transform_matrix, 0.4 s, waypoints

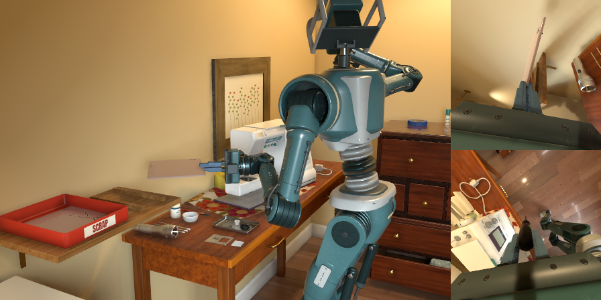R 216 -448 1184, -1 -1 -100, -97 24 1, 25. L 401 280 1006, 77 64 0, 0 -1 -100, 3. Base. Camera -520 1447 1382, 57 -80 -21, -82 -58 -2
right matrix: -0.237 -0.972 -0.010 0.216 -0.972 0.237 -0.005 -0.448 0.008 0.008 -1.000 1.184; gripper: 0.025
left matrix: 0.638 0.005 0.770 0.401 -0.770 -0.009 0.638 0.280 0.010 -1.000 -0.002 1.006; gripper: 0.003
base: 0.000 0.000 0.000

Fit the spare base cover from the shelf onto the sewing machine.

right matrix: -0.237 -0.971 -0.005 0.213 -0.971 0.237 -0.003 -0.450 0.004 0.004 -1.000 1.185; gripper: 0.000
left matrix: 0.638 0.011 0.770 0.398 -0.770 -0.006 0.638 0.279 0.011 -1.000 0.005 1.008; gripper: 0.000
base: -0.002 -0.001 0.000
